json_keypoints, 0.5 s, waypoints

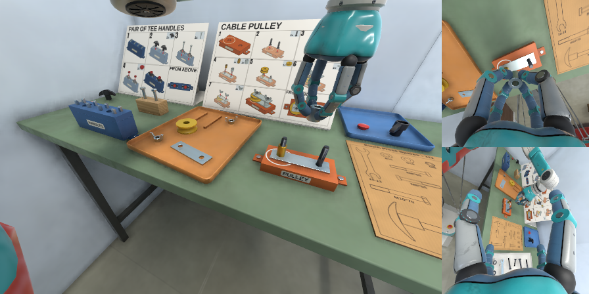R 297 -252 317, 24 88 -40, 97 -24 4, 126, tips 0 -73 123, 72 0 123, 0 72 123, -72 0 123. L 456 69 123, 1 1 -100, 51 -86 -1, 17, tips 0 15 123, 15 0 123, 0 -15 123, -15 0 123. Base. Head 35 34. Camera 149 51 224, 68 48 -56, 57 -82 0
{"right": {"points": [269.1, -358.4, 365.5, 226.6, -234.8, 313.9, 368.3, -269.8, 320.3], "thumb": [0.0, -72.6, 123.2], "index": [72.4, 0.0, 123.3], "middle": [0.0, 72.4, 123.3], "ring": [-72.4, 0.0, 123.3]}, "left": {"points": [455.3, 67.9, 242.7, 465.3, 53.6, 122.6, 446.8, 85.1, 122.8], "thumb": [0.0, 15.4, 123.1], "index": [15.3, 0.0, 123.1], "middle": [0.0, -14.5, 123.2], "ring": [-14.8, 0.0, 123.0]}, "base": [0.0, 0.0, 0.000], "head": [0.611, 0.596]}

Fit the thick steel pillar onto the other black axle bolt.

{"right": {"points": [269.2, -359.0, 365.1, 226.7, -235.4, 313.6, 368.4, -270.4, 319.9]}, "left": {"points": [448.3, 33.1, 221.1, 453.6, 24.4, 101.0, 442.1, 44.0, 101.2], "thumb": [0.0, 6.5, 119.0], "index": [2.3, 0.0, 117.0], "middle": [0.0, -0.6, 116.2], "ring": [-2.9, 0.0, 116.9]}, "base": [-0.2, 0.0, 0.000]}
